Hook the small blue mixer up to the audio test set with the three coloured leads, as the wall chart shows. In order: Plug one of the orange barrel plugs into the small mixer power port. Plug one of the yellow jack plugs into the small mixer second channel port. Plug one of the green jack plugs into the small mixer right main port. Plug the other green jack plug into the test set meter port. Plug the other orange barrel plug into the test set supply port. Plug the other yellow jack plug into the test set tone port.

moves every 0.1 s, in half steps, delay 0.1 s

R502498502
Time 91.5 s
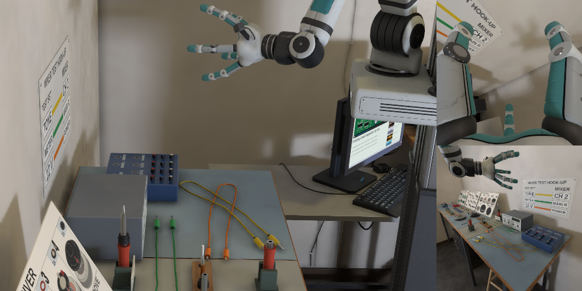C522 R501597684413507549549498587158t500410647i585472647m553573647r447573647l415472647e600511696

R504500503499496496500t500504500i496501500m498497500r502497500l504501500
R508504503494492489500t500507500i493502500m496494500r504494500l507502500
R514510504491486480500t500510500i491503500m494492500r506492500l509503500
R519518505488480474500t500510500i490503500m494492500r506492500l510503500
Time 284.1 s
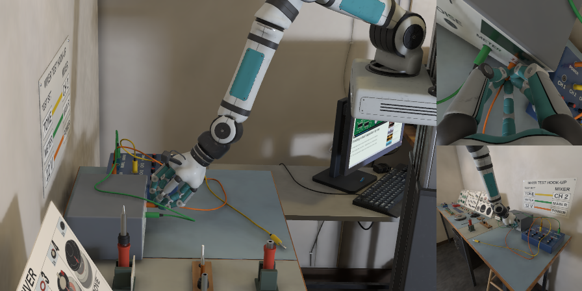C522 R472694658436576497519520596010t500488645i511497644m506510644r490512647l484495646e554556682

Ri496501498
hold
hold
Rt500499500i501499500m502501501r504496497l505502498
hold
hold
Rt500502499i496501498m499497499r506493496l508502496
Ri496501498
hold
Rt500499501i500500501m501501501r504496498l505501498
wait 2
Rt500502499i497501498m499498498r506494496l508502496
Rt500503498i496501497m499497498r507493496
hold
Rt500499500i501500500m501500501r504496498l505502498
Rm502501501
Rl505502498
Rt500501500i499500500m501500500r505496497
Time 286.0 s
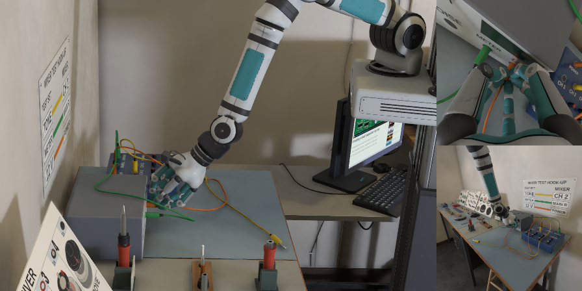C522 R472694658436576497519520596010t500488645i512496644m507510644r490512647l484495646e554556682

Rt500503499i496501498m498497498r507493496l508502496
Rm498497498
Rt500502499
Rt500499500i500499500m501501500r504496497l505502498
hold
hold
Rm501500501
Rt500502499i497501498m499497499r507493496l508502496
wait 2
Rt500500501i500500501m501500501r504496498l505502498
R492496501t500499501l505502498
R496496501
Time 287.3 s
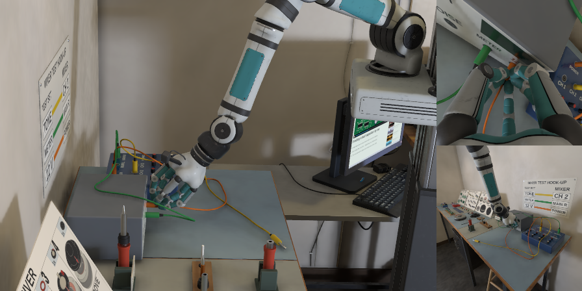C522 R472694658435576497519520596010t500488645i512496645m506510645r490512647l484495646e554556682

R500498502m501500500
R504498501t500497500i502499500m502502500r502499499l502501499
R506498501t500496501i503499501m503503501r500501500l500501500
R506496503t500492501i508497501m505507501r497505500l495499500
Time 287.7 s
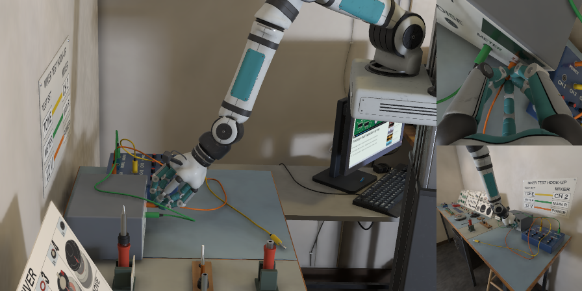C522 R473694658435576497519520596014t500485646i514495645m509512645r491513646l484494646e554556682

R508492503t500496501i504499501m503504501r498503500l497500500
R510486502t500494500i506498501m504505501r496505500l494499500
R516480500502494500500t500493501i507498501m504506501r495506501l493498501
R535474499508480501500t500493500r496505500
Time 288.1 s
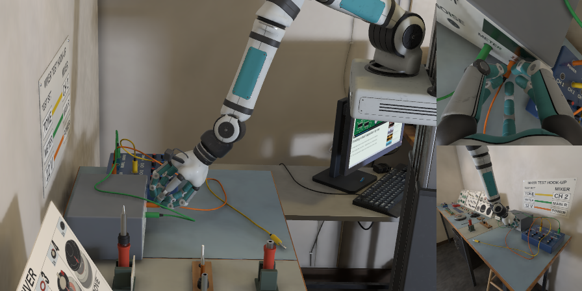C522 R474692658435576496517520596027t500478646i520493646m512517646r487517646l479493646e556553682

R555472496512466504500m503504500
R570474493512454504500
R576478492512448504500m501501500
R580482490510444502500
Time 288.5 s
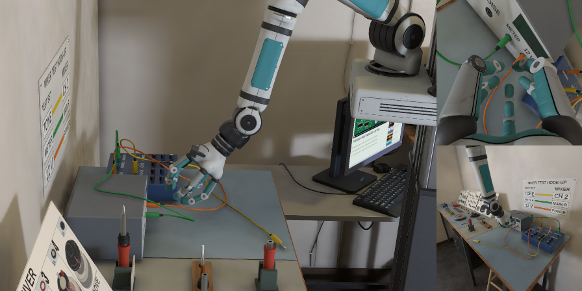C522 R489686656436575482485510598036t500474646i524492647m515521646r485521646l475492647e560544685

R583486487506442501500
R583488487502444500500
R583492487500444498500
R581494486499444496500
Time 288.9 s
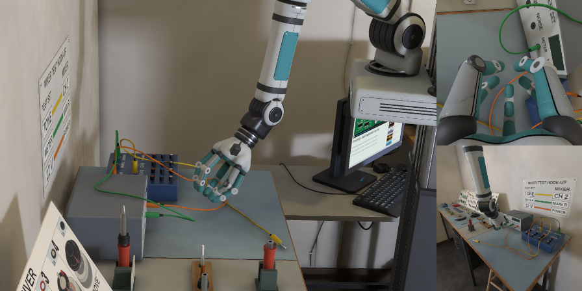C522 R507684652448575459445507583036t500474646i524492647m515521646r485521646l475492647e563538689

R579496486495444493500
R577498486493442493500
R575500485493442493500
R573502485493442493500
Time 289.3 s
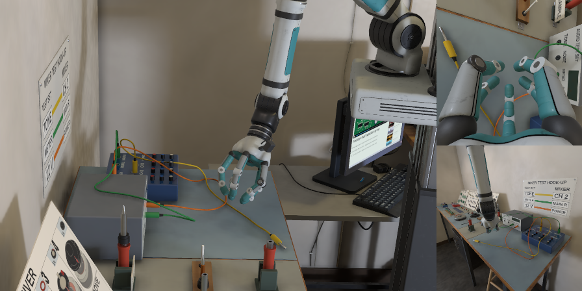C522 R525684648474575440416513552036t500474646i524492647m515521646r485521646l475492647e562537694

R569504485495442491500
R563508486495442491500
R554510488497444493500
R544512491499448496500
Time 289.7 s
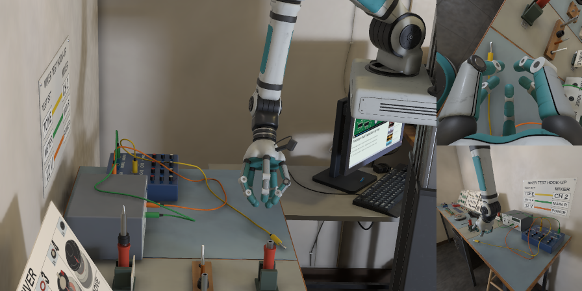C522 R540685644506574433403519512036t500474646i524492647m515521646r485521646l475492647e559540695

R534512491500456498500
R525512496500464498500
R517510497500474498500
R510512500502484500500
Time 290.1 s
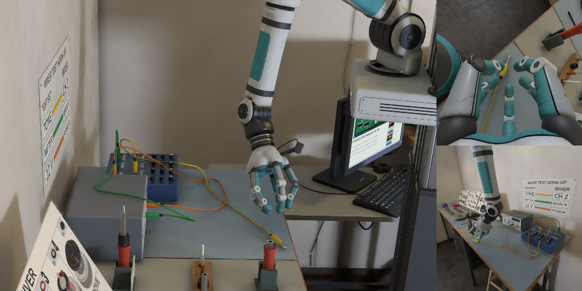C522 R546688643526574438403521485036t500474646i524492647m515521646r485521646l475492647e557544693

R506510501502490500500
R504504501
R502500500
hold
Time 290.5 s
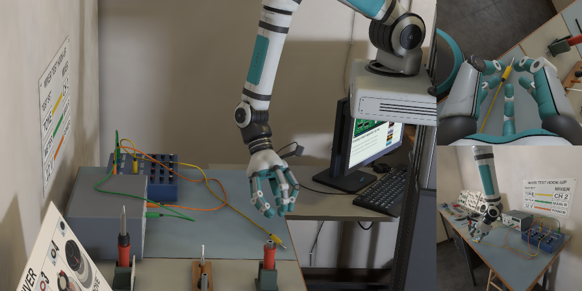C522 R547690642528575440404521480036t500474646i524492647m515521646r485521646l475492647e556546692

hold
R500506498
R499514496
R498522490502500500500
R496526487502500502500
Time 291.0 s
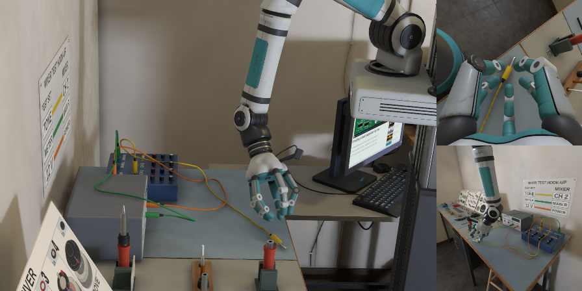C522 R546693641528575440404521481036t500474646i524492647m515521646r485521646l475492647e555548690

R496530487502500502500
R496528489502500502500
R499524494
R500520498502500500500
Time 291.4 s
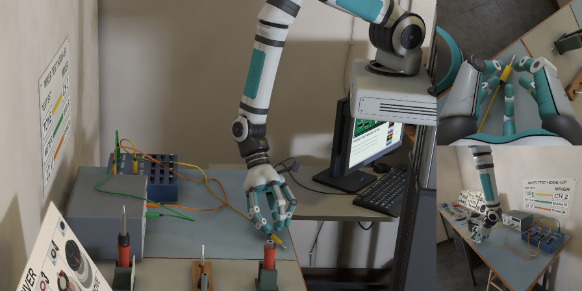C522 R545700638528576441404520481036t500474646i524492647m515521646r485521646l475492647e553554687

R500514500
R502508500t500501500i498501499m499499500r501499500l503501499
R502504502i497501499
R501502504t500504499i493502497m496495498r504495498l507502497
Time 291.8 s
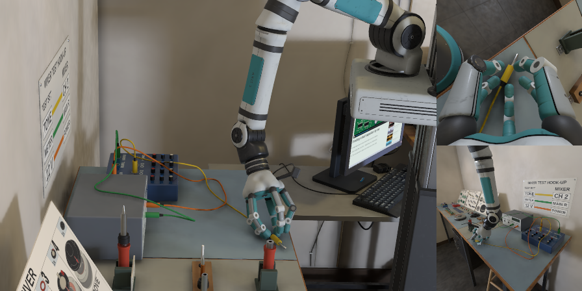C522 R545702638528576442404520481035t500474646i523493646m515521646r485520646l477492647e552556686

R499502504t500502500i498501500m499498500r501498500l503501500
R499502504t500504501i497501501m498497501r502497501l503501501
R501502504m499498501r501498501l502501501
R501500504t500504500i496501500m498497500r502497500l504501500
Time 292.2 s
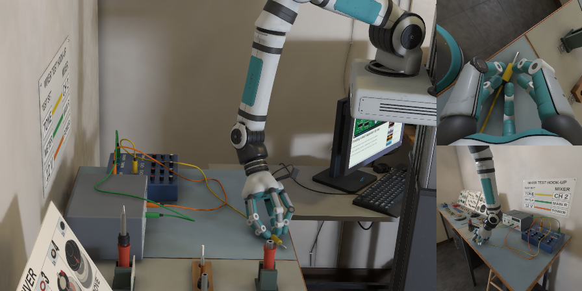C522 R544703639528576442404520481027t500478647i520494647m513518647r488517646l481494647e551557687

R501502504t500502499i498500499r501499499l502501499
R501502504t500505497i493502497m496494497r504495497l507502497
R501502504498500500500t500505498i493502497m495494497r504494497l507502497
R501502504i495502498m497496498r502496499l505502498
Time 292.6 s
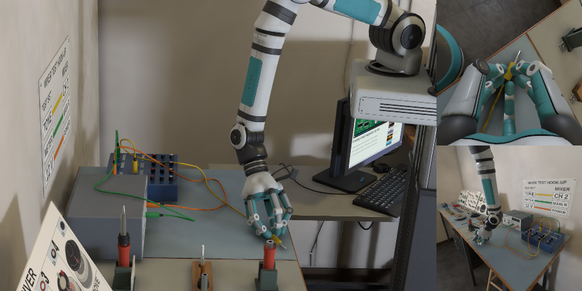C522 R544704639528576441404520481016t500483645i514495645m509512645r491513645l486495645e551558687

R501502504498500500500i497501498m498497498r502496498l503502498
R502500502498500500500i499500500m500499500r500497499l502502499
R502498502496500499500t500501499i498501499m499498499r501496498l503503498
R502498502
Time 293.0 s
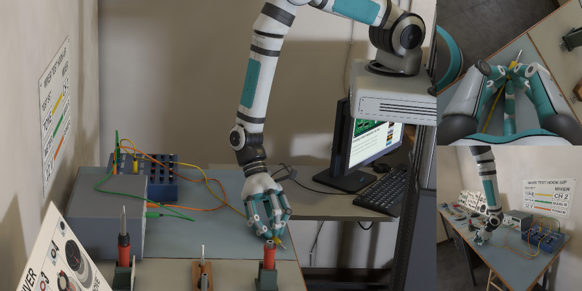C522 R544705640528575440404520480012t500485644i511496644m508510644r493513644l488494644e550559688

Rt500501500
Rt500501500
hold
Rl503503499
hold
R502492500
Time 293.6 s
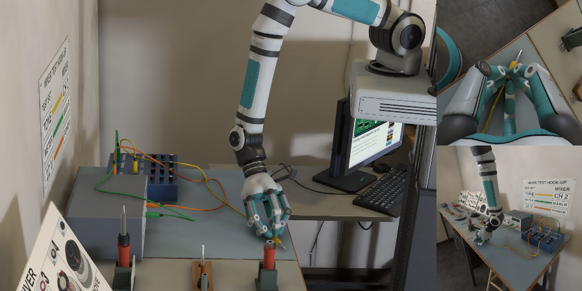C522 R544705640528575440404520480011t500486644i511496643m508510644r493512644l488494644e550559688

R502484500m499498499
R504470503i498501499
R504460503
R502452500
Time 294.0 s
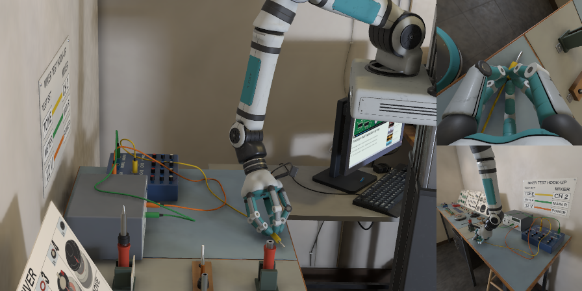C522 R544700640528575440404520480011t500486644i511496643m507510643r493513644l488494645e552554689

R502450500
R502458502
R502470502
R502484502
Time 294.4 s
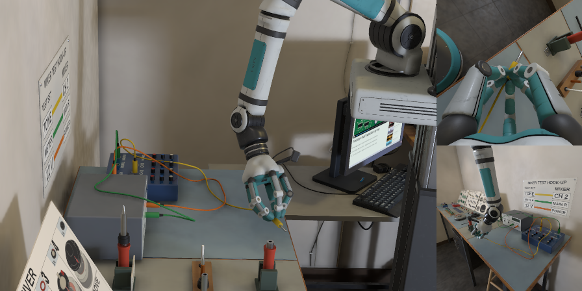C522 R544690640528575440404520480011t500486644i510496643m507510643r493513644l488494645e556547691

hold
R502498500
hold
hold
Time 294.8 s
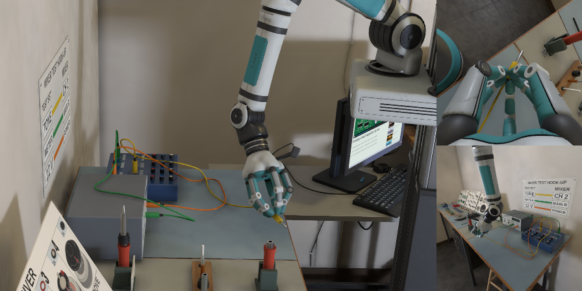C522 R544690640528575440404520480011t500486644i510496643m507510643r493513644l488494645e556546691

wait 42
R501490496500508500500
R496484489502516502500
R492482487503524505500
R486482484503532507500
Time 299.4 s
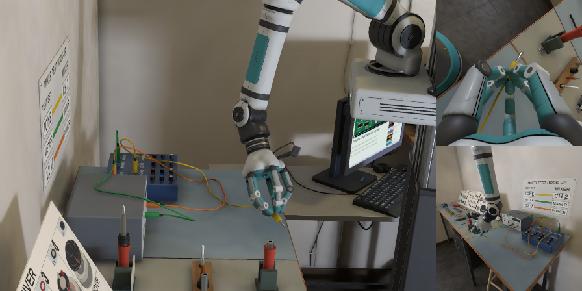C522 R543688638522575438403519488011t500486644i510496643m507510643r493513644l488494645e559543690

R479484480503538509500
R473484478505544509500
R469486477505546509500
R467488477505546509500
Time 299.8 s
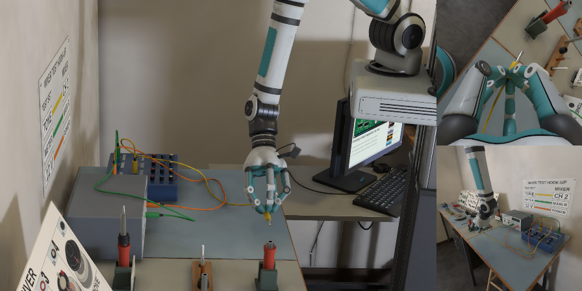C522 R536685633499578438403514519011t500486644i510496643m507510643r493513644l488494645e564538686

R467492479505546509500
R465492480505544509500
R466494483505542509500
R466494483505540509500
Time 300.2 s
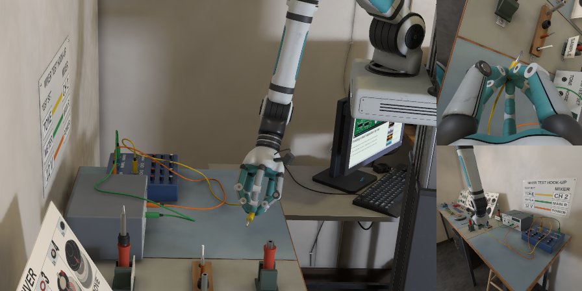C522 R528683628474580445414507550011t500486644i510496643m507510643r493513644l488494645e570536680

R468496483505538507500
R468498483505538507500
R468498485503536509500
R470498485503534509500
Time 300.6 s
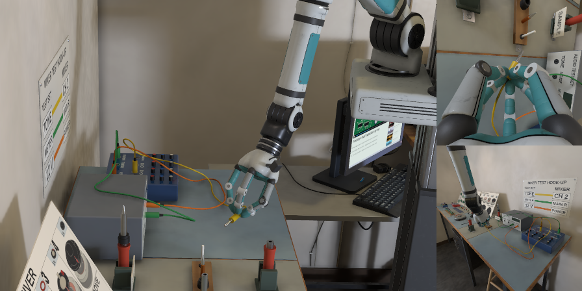C522 R520683624456580458432501573011t500486644i510496643m507510643r493513644l488494645e574538674

R470500485503532507500
R470502487503532507500
R468502487503532507500
R466504487505534507500
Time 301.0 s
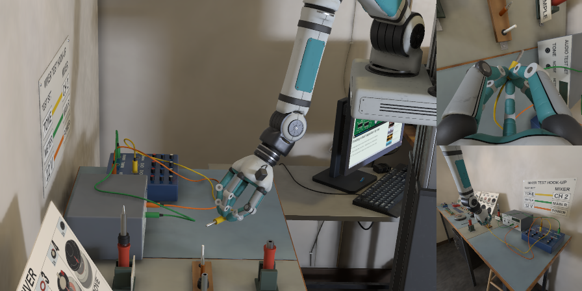C522 R512684621444578472451496587011t500486644i510496643m507510643r493513644l488495645e575542667

R464506486505534507500
R462510486503536507500
R454512485503540509500
R450516484505542509500
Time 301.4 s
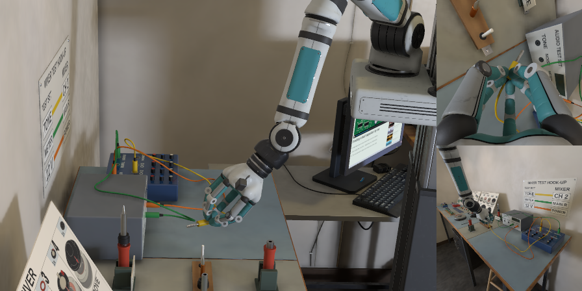C522 R503686618435575491476491597011t500486644i510496643m507510643r493513644l488495645e575551660

R450522486505540507500
R453524489505536507500
R459524492503530507500
R466524495501522504500
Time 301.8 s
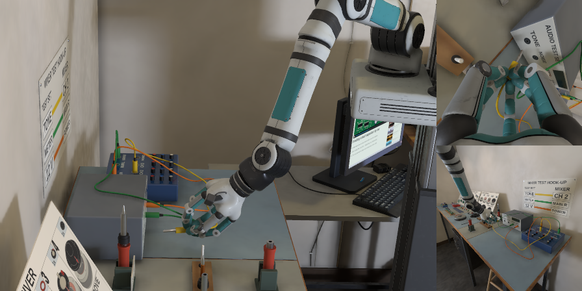C522 R491691615432572513505487599011t500486644i510496643m507510643r493513644l488495645e572566654

R476518500
R486510502500504502500
R494502501
R500500502
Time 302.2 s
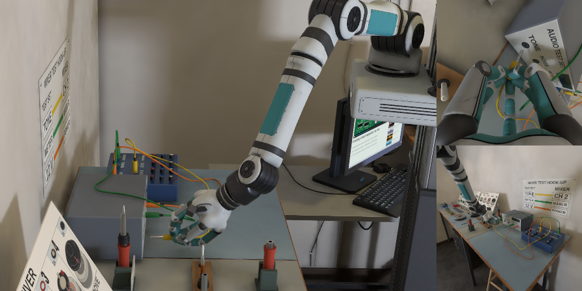C522 R486695615432571519513486598011t500486644i510496643m507510643r493513644l488495645e570572654

hold
hold
hold
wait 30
R496496499500504498500
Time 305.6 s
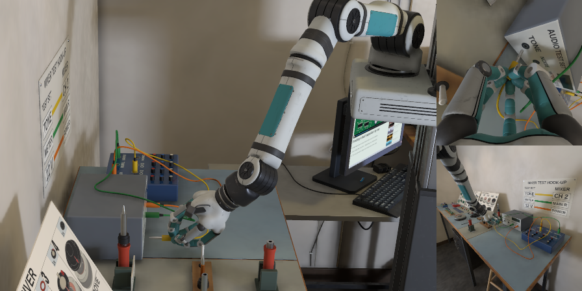C522 R486695615432571519513486598011t500486644i510496643m507510643r493513644l488495645e570572654

R492496499501508496500
R490498500501508496500
R492498501501508496500
R492496501
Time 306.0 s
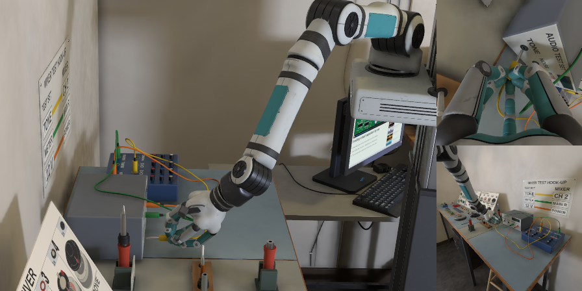C522 R484696614436573523518485597011t500486644i510496643m507510643r493513644l488495645e569575654

R490496500
R490498502
R491498503
hold
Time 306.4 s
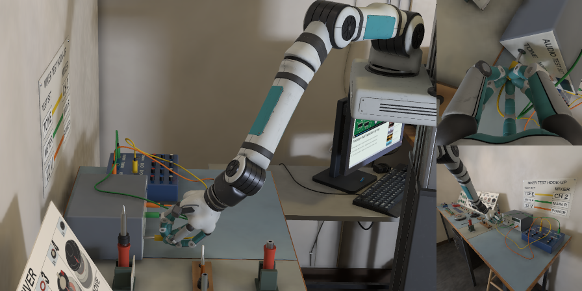C522 R481696614436573524519485597011t500486644i510496643m507510643r493513644l488495645e568577654

R500496500
R502496500
hold
hold
R498496502
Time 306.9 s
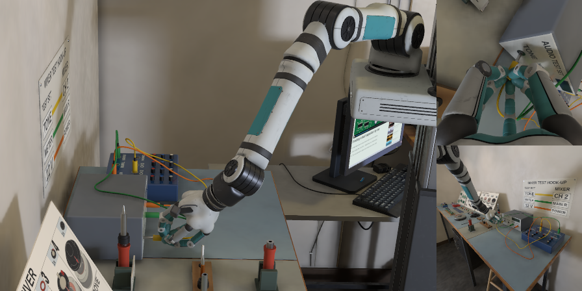C522 R481695614436573523519485597011t500486644i510496643m507510643r493513644l488495645e568577654

R490496500
R486496502
R486496502t500501500r501496499
R484494501
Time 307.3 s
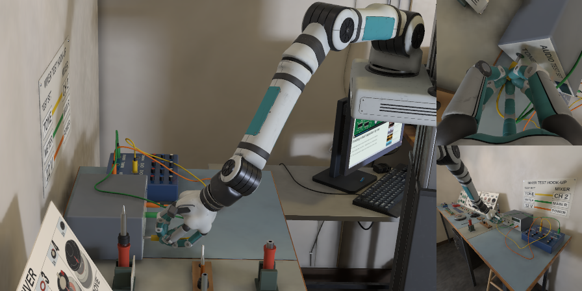C522 R479695614436573523519485597011t500486644i510496643m507510643r493513644l488495645e567578655

R486496502
R484496501t500501500r502495498l504502498
R482496501
R479496503m499498499
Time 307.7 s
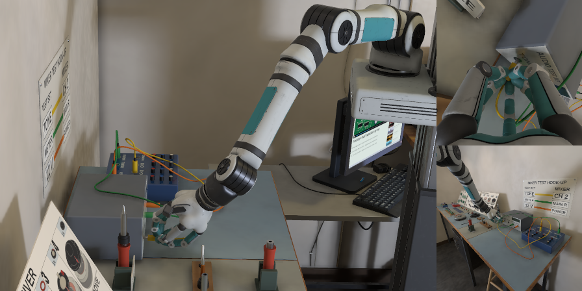C522 R477695614436573524519485597012t500486645i510496643m507510643r491514646l485496645e567580655

R477496503t500501499r504494497
R479498503
R484496501l506502497
R484496501
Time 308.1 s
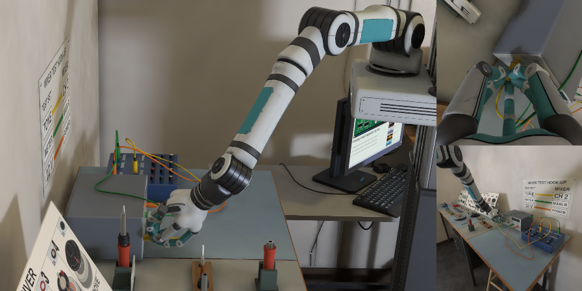C522 R474695614436573524519485597011t500487644i510496643m506510643r491513645l485496646e566581656

R482496501i499501500
R481496503
R483498503
hold
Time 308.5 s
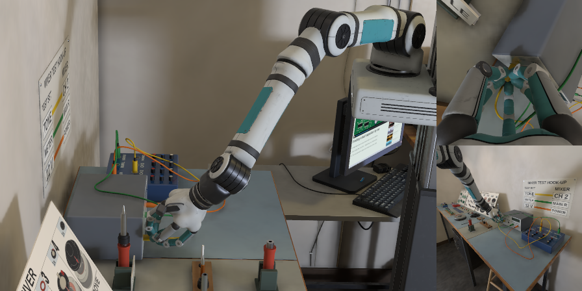C522 R474694613437574524519485597013t500487644i510497643m506510643r488514646l483496646e565582656

hold
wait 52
R489500504
R495500503
R501500504t500499501i502500501m501501501r504496498l506500498
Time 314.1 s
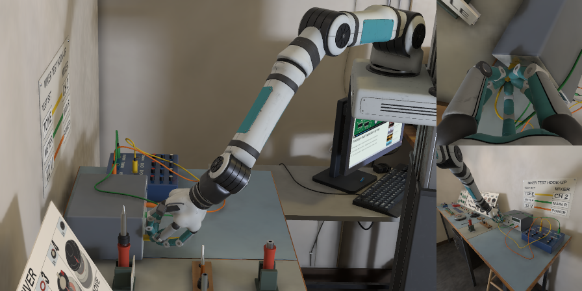C522 R474695614437573524519485597012t500487644i510497643m506510643r490514646l484496646e566581656

R503500505t500496502i505498502m504504502r501500500l500499500
R504496503t500491502i511497503m507508503r496505501l493498501
R504494501t500495501i507498502m504505502r497503501l496499501
R508488499t500494500i507498501m504506501r495505501l493499501
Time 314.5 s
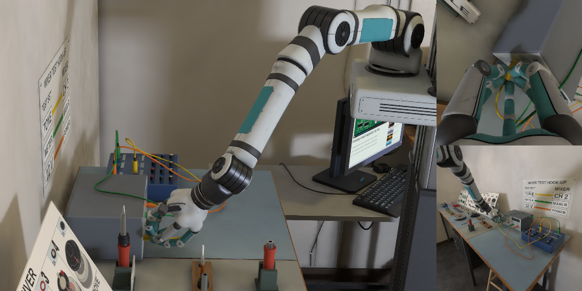C522 R474695614436573524519485597023t500480646i518494646m511515646r489516646l482494646e566580655

R513476494t500494501i507498501m504506501r496505501l493498501
R518456489l494498500
R523442485t500499500i502499500m501502500r499501500l498499500
R535430485t500497500i503499500m502503500r498503500l497499500
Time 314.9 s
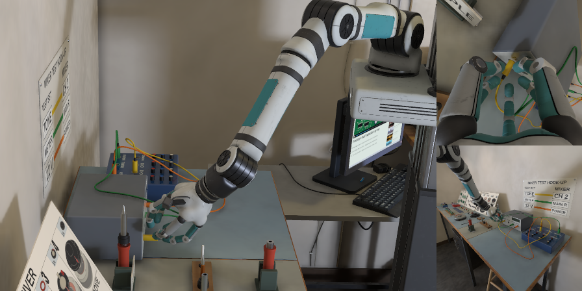C522 R478686611436573523519486597034t500475647i524492647m515521647r485520647l476492646e569573655

R549426487500498500500t500499500i502499500m501501500r499501500l499500500
R558426489500496500500t500495500i505498500m503504500r497504500l496499500
R564432492t500499500i502499500m501501500r499501500l499500500
R568436492500498500500t500496500i504499500m503503500r498504500l496499500
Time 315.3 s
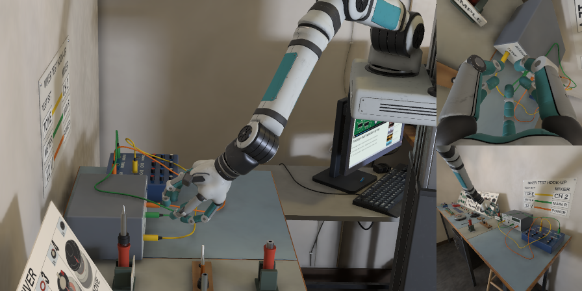C522 R490671608435573522517486598041t500472647i527491647m516523646r483523647l473491647e576557656

R570440495500496500500t500499500i501500500m501501500r499501500l498499500
R565448498t500495500i504499500m503504500r497504500l495498500
R559458499500498498500t500499500i501500500m501501500r499501500l499499500
R549468500500498498500t500496500i504499500m503504500r498504500l496499500
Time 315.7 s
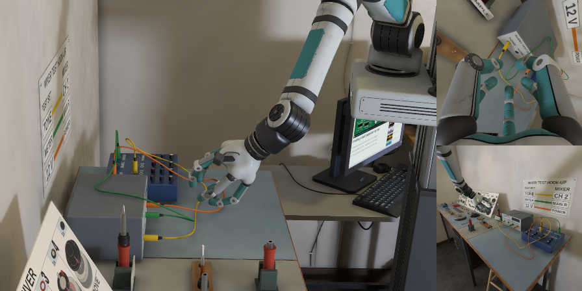C522 R504660607435573520514486598047t500468647i530490647m519526646r481525647l470490647e585544658

R538474502500498500500t500494500i507498500m504505500r496505500l494498500
R526482502t500490500i510497500m506508500r494508500l491497500
R518488501t500489500i511496500m506509500r493509500l489497500
R510494502t500489500i511496500m507510500r493510500l489496500
